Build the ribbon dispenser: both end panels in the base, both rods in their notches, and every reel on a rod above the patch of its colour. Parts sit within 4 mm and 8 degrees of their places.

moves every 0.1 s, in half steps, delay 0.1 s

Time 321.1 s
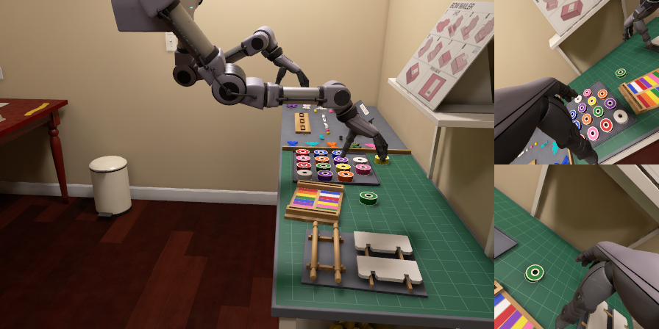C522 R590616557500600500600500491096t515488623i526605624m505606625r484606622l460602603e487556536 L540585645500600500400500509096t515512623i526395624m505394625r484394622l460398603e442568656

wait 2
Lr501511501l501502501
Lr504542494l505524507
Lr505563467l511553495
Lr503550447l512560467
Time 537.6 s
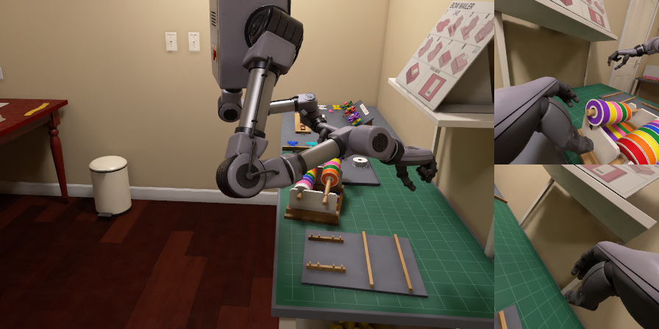C522 R611613499542591507582459540029t515524624i522569625m505569626r489540566l473538559e495593461 L576634610487568428413527541073t515497624i524410626m505409626r489459562l473462557e482600647

L478506535534510480500
L476506533534510480500
L476508533534510482500
L476508533534510482500
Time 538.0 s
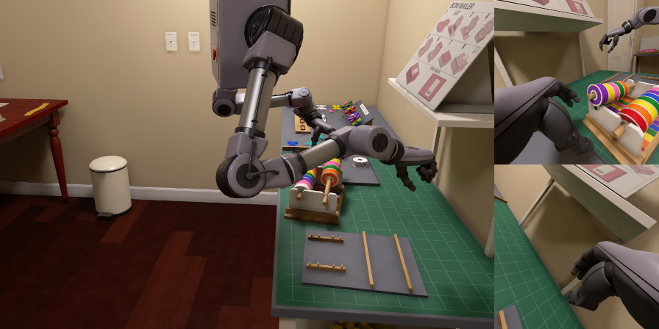C522 R611613499542591507582459540029t515524624i522569625m505569626r489540566l473538559e495593461 L572636618493585447420527554073t515498624i524409626m505409626r489460566l473462559e476596652

L478508533534510482500
L476508533534510482500
L476508533534510480500
L476508533534510480500
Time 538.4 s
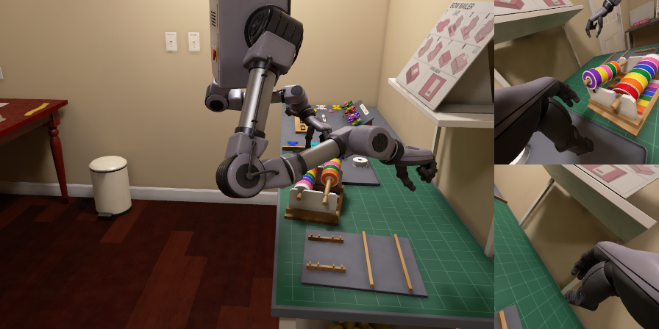C522 R611613499542591507582459540029t515524624i522569625m505569626r489540566l473538559e495593461 L567638626502595470427522565073t515498624i524409626m505409626r489460566l473462559e470592655

L476508533534508482500
L475510531534508482500
L475510531534510482500
L476512533534510482500
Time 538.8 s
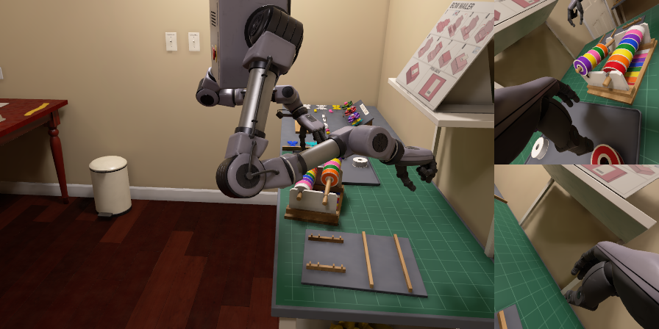C522 R611613499542591507582459540029t515524624i522569625m505569626r489540566l473538559e495593461 L563639634515599493435515574073t515498624i524409626m505409626r489460566l473462559e461587657

L476512533534510482500
L475522531532508482500
L477534529530508482500
L486546518519506490500
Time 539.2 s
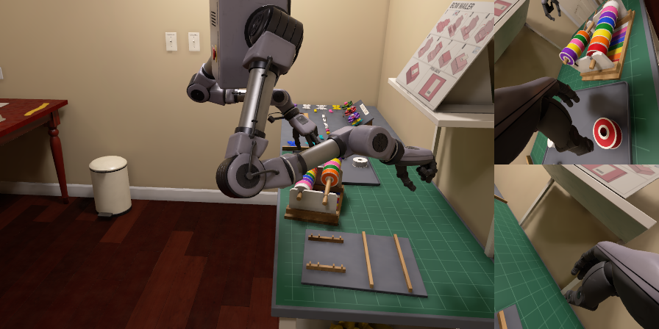C522 R611613499542591507582459540029t515524624i522569625m505569626r489540566l473538559e495593461 L558642641528595515441504581073t515498624i524409626m505409626r489460566l473462559e453583655

L497548506
L502532500
hold
L498502500
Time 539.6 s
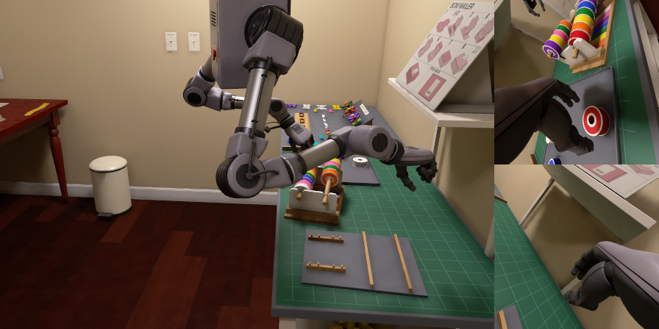C522 R611613499542591507582459540029t515524624i522569625m505569626r489540566l473538559e495593461 L557650644533592522444500583073t515498624i524409626m505409626r489460566l473462559e451586648

hold
L500504500
L500520500
L500538500500498500500t500498500i500501500m500502500
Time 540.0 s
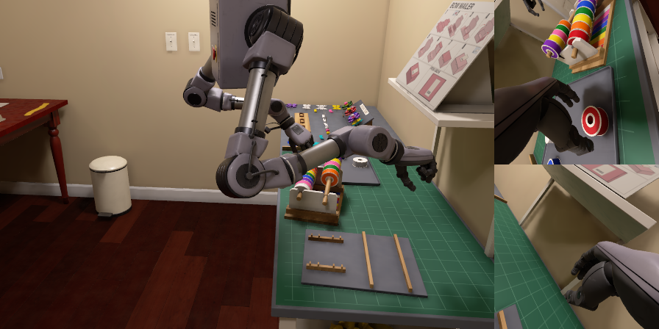C522 R611613499542591507582459540029t515524624i522569625m505569626r489540566l473538559e495593461 L556651644533592522444500583073t515498624i524409626m505409626r489460566l473462559e451586648

L500546500t500495500i500505500m500505500
L500544500t500492500i499508500m500508500
L500528502t500490500i499510500m500510500
Lt500489500i499510500m500511500
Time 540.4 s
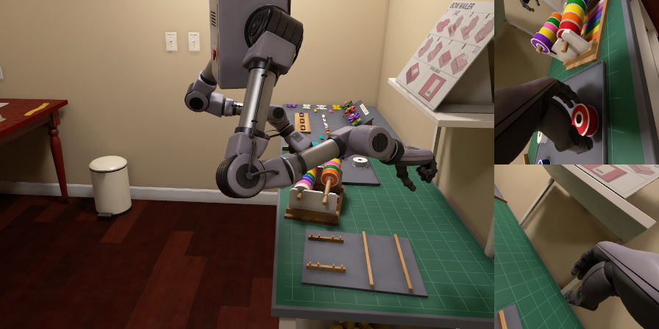C522 R611613499542591507582459540029t515524624i522569625m505569626r489540566l473538559e495593461 L556660644532592522443500582064t515493624i524414626m505414626r489460566l473462559e453590642

L500500500t500499500i500501500m500501500
Lt500494500i500501500m500502499r500500499l500500499
Lt501488498i500504499m500504498r500500497l500500497
Lt501486498i500506499m500506498
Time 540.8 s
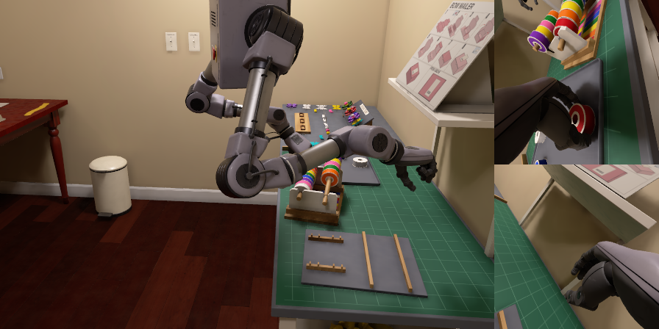C522 R611613499542591507582459540029t515524624i522569625m505569626r489540566l473538559e495593461 L556661644532592522443500582055t515488625i524419626m505419626r489460566l473462559e454590642

L500494500t501485498i499508499m500509498r500500497l500500498
L500470500r500500497l500500498
L502442498m500509499l500500498
L511422489493498505500r500500497l500500498
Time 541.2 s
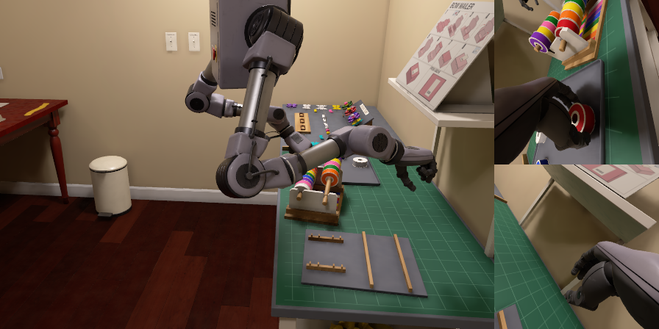C522 R611613499542591507582459540029t515524624i522569625m505569626r489540566l473538559e495593461 L556660644532592522443500582052t515486624i524420625m505420625r489460562l473462556e453589643

L523420475483494510500
L536434460473492513500r500499497l500499498
L543460451470492516500
L542474447466492518500
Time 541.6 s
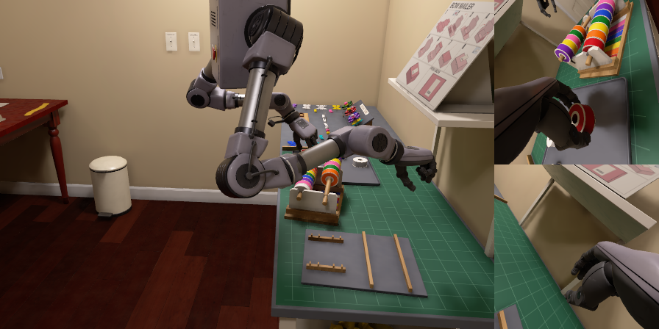C522 R611613499542591507582459540029t515524624i522569625m505569626r489540566l473538559e495593461 L559645640528595516441504580052t515487624i523420625m505420625r489460559l473462554e455588649

L542478449466490518500r500499499l500499498
L539478455466490518500
L537480457466490518500
L534482464466490518500r500499499
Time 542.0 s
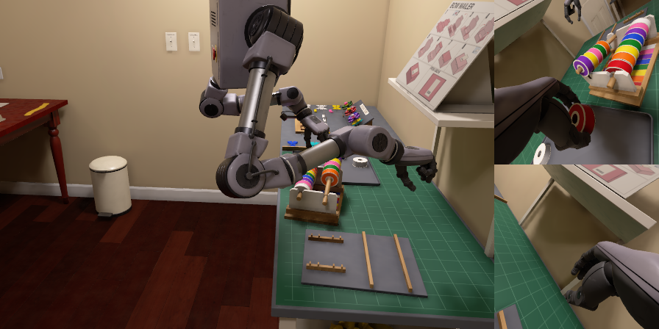C522 R611613499542591507582459540029t515524624i522569625m505569626r489540566l473538559e495593461 L567639629515599495434514574052t515487624i523420625m505420625r488458557l472461552e467596644

L530484466466490518500
L527486471466490518500
L523488473466490518500
L522490479466490518500
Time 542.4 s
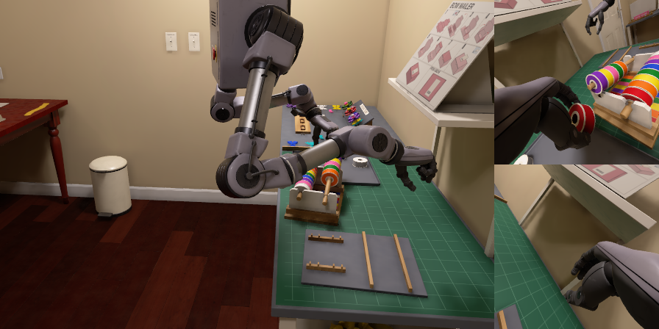C522 R611613499542591507582459540029t515524624i522569625m505569626r489540566l473538559e495593461 L574635620502595469426523564052t515487624i523420625m505420625r488457556l472460551e477600643

L518492482466492518500
L517494486468492518500
L513496488468490518500
L511498491466488518500
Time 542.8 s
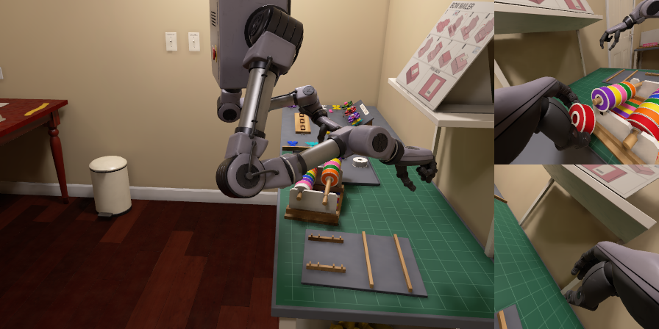C522 R611613499542591507582459540029t515524624i522569625m505569626r489540566l473538559e495593461 L578633615493584447419526553052t515487624i523420625m505420625r488457556l472460551e483600645

L509500495466490518500
L509500495468490516500
L509498495470490516500
L504500496475492513500
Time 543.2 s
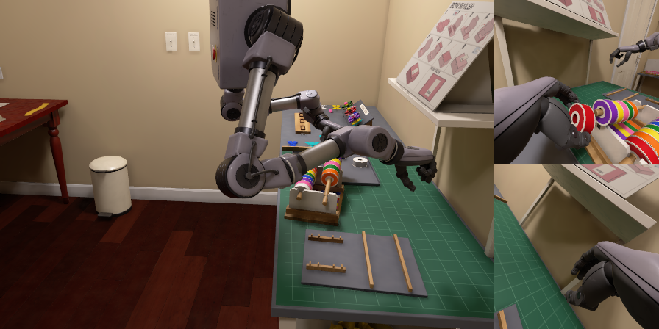C522 R611613499542591507582459540029t515524624i522569625m505569626r489540566l473538559e495593461 L580632612488568428412527540052t515487624i523420625m505420625r488457556l472460551e485600648

L502500496481494510500
L502500498489498505500
hold
L502500500500500500500
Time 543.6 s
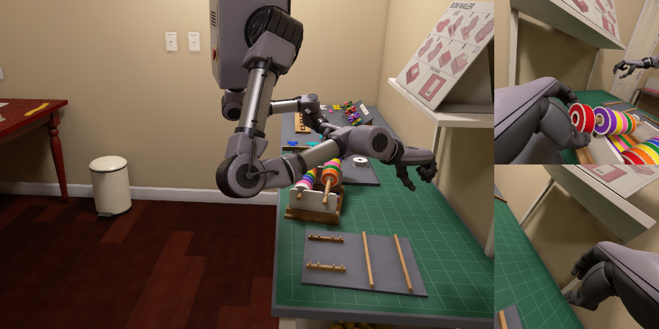C522 R611613499542591507582459540029t515524624i522569625m505569626r489540566l473538559e495593461 L580632611486556418409525532052t515487624i523420625m505420625r488457556l472460551e486600649

hold
hold
L494504481
L488506463500502500500
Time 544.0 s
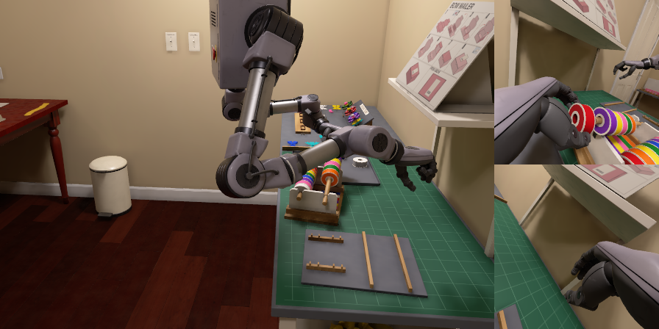C522 R611613499542591507582459540029t515524624i522569625m505569626r489540566l473538559e495593461 L581632611486556418409525532052t515487624i523420625m505420625r488457556l472460551e487600648

L485508459
L488508469
L491506475
L493502473502500500500
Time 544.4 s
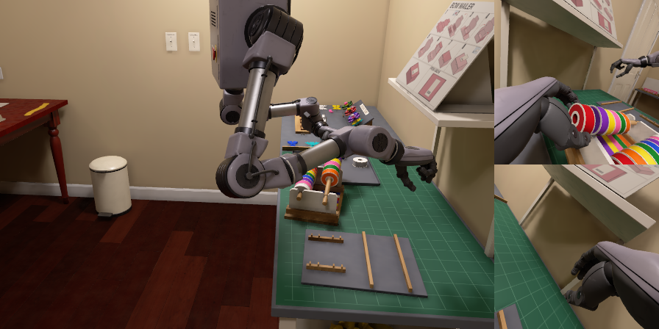C522 R611613499542591507582459540029t515524624i522569625m505569626r489540566l473538559e495593461 L578633604485556418409525533052t515487624i523420625m505420625r488457556l472460551e485602642

L493496473504500500500
L493490475506500497500
L494494479
L494500479
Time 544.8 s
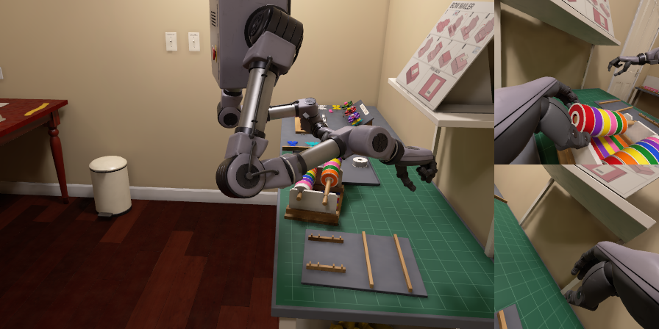C522 R611613499542591507582459540029t515524624i522569625m505569626r489540566l473538559e495593461 L577633599486558420409525534052t515487624i523420625m505420625r488457556l472460551e482604635

L494508479498500500500
L496512484496500502500
L497508492
L500502498
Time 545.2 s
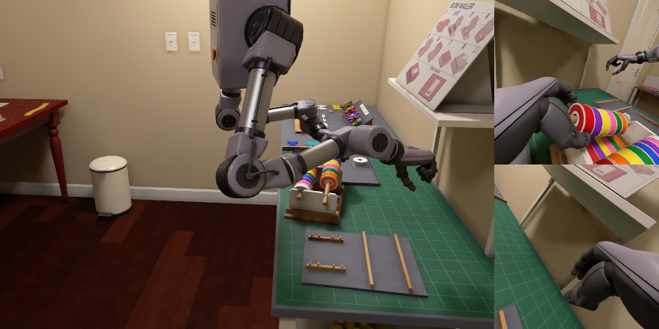C522 R611613499542591507582459540029t515524624i522569625m505569626r489540566l473538559e495593461 L575634595486557419409525534052t515487624i523420625m505420625r488457556l472460551e482604631

hold
hold
L500502500t500493500i500504500m500504500
Lt501500500i500501500m500501500
Lt500501500i500499500m500499500
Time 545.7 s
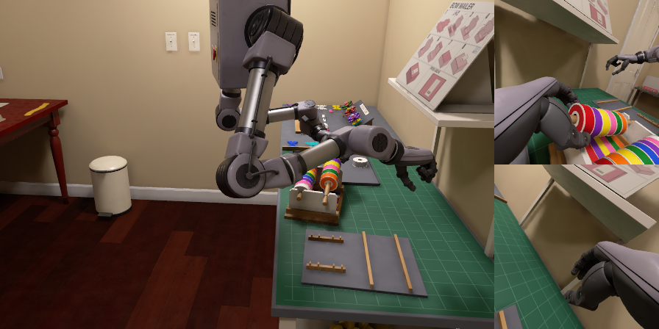C522 R611613499542591507582459540029t515524624i522569625m505569626r489540566l473538559e495593461 L575634595486557419409525533052t515487624i523420625m505420626r488457556l472460551e482605630

hold
Li500499500m500499500
L503500506t500501500i500498500m500499500
L509496529t500505500i500495500m500495500
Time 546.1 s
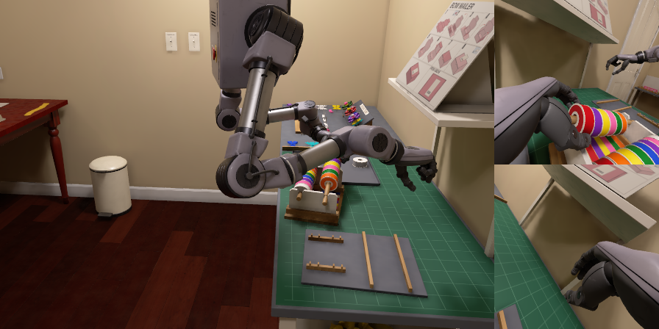C522 R611613499542591507582459540029t515524624i522569625m505569626r489540566l473538559e495593461 L575634595486557419409525533055t515489624i524419625m505419626r488457556l472460551e482605630

L519492556502502498500t500509500i501492500m500492500r500502505l500501504
L529490575511504493500i501492500m500492500r500503506l501502505
L537496574522508485500t500504500r500503507l501502506
L539502560528510483500i500498500r500501505l500501505
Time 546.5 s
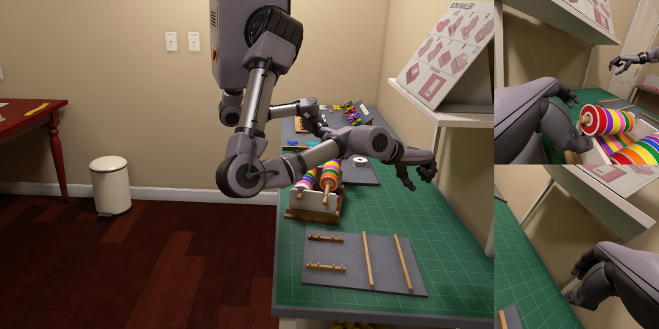C522 R611613499542591507582459540029t515524624i522569625m505569626r489540566l473538559e495593461 L579633604486560421410526536070t515496624i524411625m505411626r489459560l473462554e485603641

L538504552532512480500r500500504
L538504550534512480500
L538506548534512480500
L538508546534512480500
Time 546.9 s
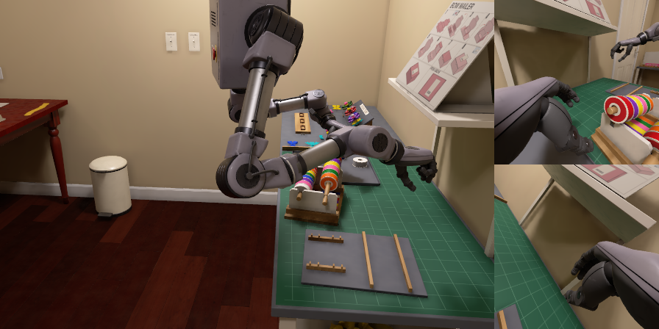C522 R611613499542591507582459540029t515524624i522569625m505569626r489540566l473538559e495593461 L587635617489577437417528549073t515497624i525409625m505409626r489460565l473462559e494601647

L536508546534512480500
L536506548534512480500
L536506548534512480500
L536508548534512480500
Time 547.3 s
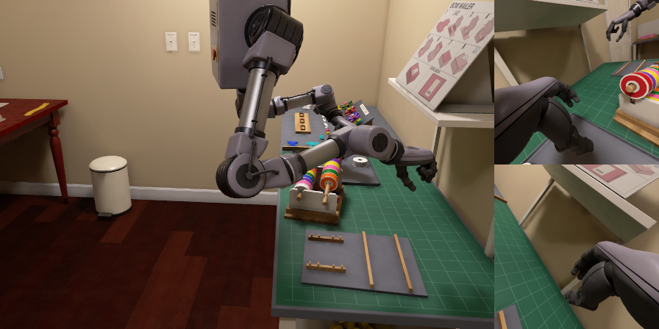C522 R611613499542591507582459540029t515524624i522569625m505569626r489540566l473538559e495593461 L595637628497591458426526562073t515497624i525409625m505409626r489460566l473462559e501601648

L536508546534510480500
L536508546534510480500
L536510546534512480500
L536510548534512480500
